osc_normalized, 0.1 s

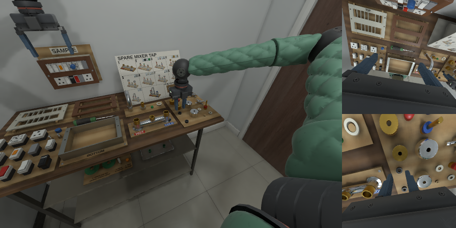R 641 -303 896, 0 0 -100, 1 -100 0, 34. L 827 185 1176, 0 0 -100, 0 -100 0, 110. Base. Head -23 38. Camera 142 -35 1294, 72 -31 -62, -39 -92 0

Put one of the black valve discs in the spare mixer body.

[0.001, -0.003, -0.001, 0.000, 0.000, 0.000, 0.39, 0.000, 0.000, 0.000, 0.000, 0.000, 0.000, -1.00, 0.000, 0.000, 0.000, 0.000, 0.000]
